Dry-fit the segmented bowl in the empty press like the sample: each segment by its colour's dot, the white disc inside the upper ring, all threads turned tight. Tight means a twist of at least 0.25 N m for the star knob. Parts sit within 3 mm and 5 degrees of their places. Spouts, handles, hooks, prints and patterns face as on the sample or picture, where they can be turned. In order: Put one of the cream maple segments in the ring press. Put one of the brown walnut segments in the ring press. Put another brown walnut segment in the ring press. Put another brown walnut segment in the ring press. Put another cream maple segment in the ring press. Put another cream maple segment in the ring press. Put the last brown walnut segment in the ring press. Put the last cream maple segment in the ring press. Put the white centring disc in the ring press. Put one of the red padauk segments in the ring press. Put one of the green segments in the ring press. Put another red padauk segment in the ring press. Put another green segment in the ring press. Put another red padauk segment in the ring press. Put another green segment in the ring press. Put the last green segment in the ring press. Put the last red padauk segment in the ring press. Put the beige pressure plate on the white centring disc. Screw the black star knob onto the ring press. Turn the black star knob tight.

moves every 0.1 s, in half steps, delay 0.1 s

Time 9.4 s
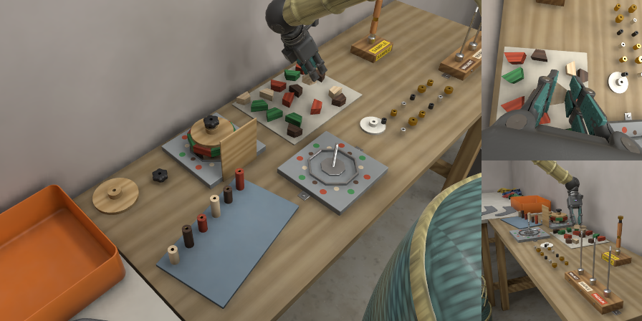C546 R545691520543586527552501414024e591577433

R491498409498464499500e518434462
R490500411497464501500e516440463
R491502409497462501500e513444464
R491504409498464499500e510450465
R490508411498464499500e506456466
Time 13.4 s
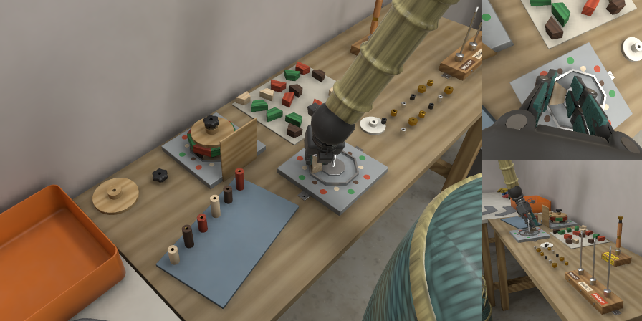C546 R540705451501587550600500497029e591547410

hold
R497486501
R495476507500498500500
R489474532500492500500
R482482562500488500500e514502508
R479490587500482500500e517514520
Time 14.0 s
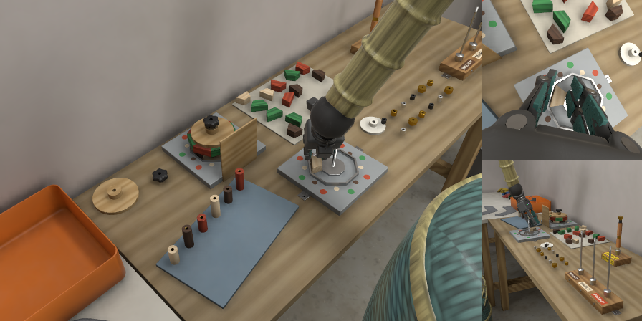C546 R539701453500586550600500500029e592545408

R480494598500478500500e521520528
R482494603500474500500e522524531
R486494605500474500500e523528533
R489498604502476501500e524532536
R491498605502476501500e530536543
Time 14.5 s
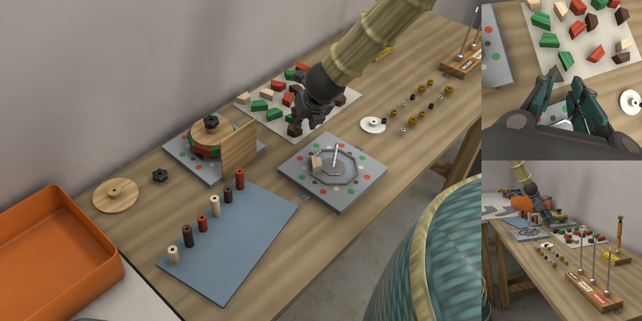C546 R533699479490587548598500520029e597551415

R493500604502476501500e540544549
R497500605502476501500e558554557
R501502605502476501500e576568562
R503502606500476500500
R506504604500476500500
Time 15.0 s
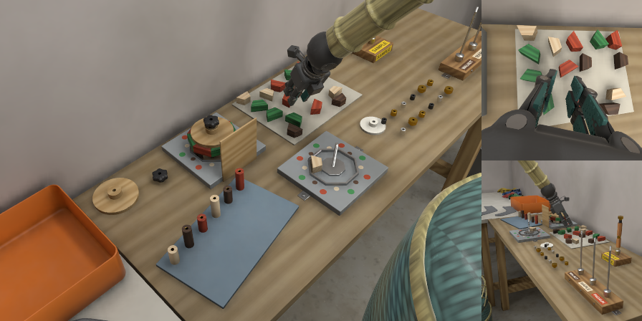C546 R532699507480587546591500541029e610564430

R510508600501478503500
R511512581501482503500
R509514556502488501500
R504512528
R499510508
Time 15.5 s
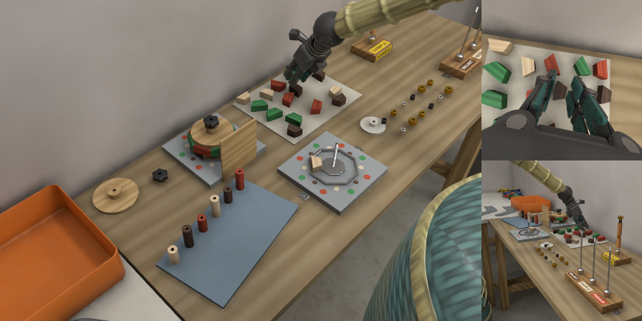C546 R534702531472587541582500557029e627586443

R498504499
hold
hold
R500500500
hold
R500504500
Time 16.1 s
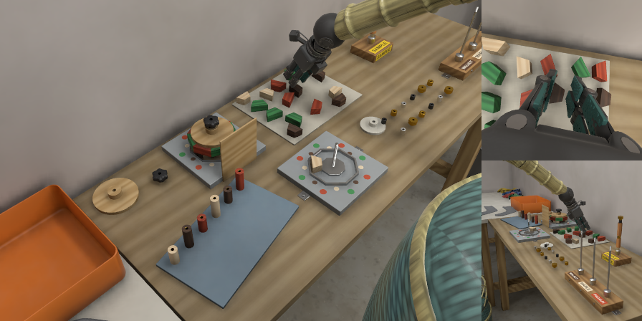C546 R534703532472587541582500557029e627588444

R502510501500498500500
R502512501
R502512501
R500510500
R498510499
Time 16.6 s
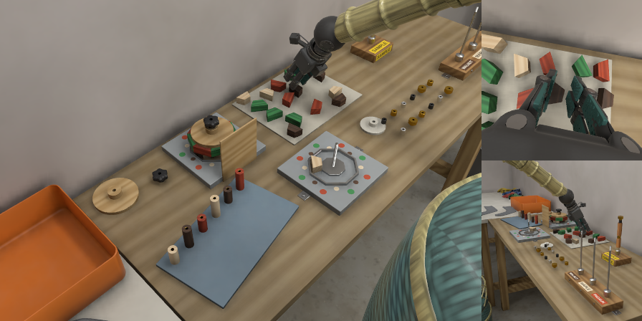C546 R535706532471587541582500557029e627589444

R498512499
R500510500
R500506500
hold
hold
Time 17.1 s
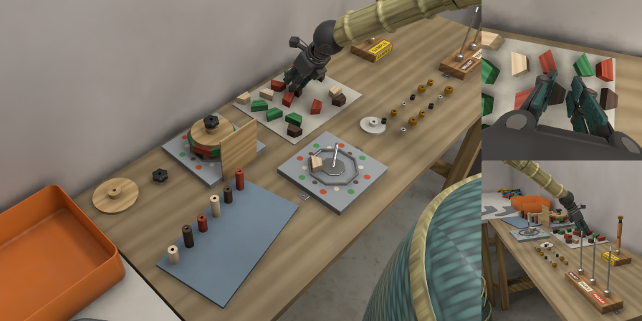C546 R535708532471587541582500557029e626591445

hold
R500498500500500500489
hold
hold
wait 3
R501480498e513496499
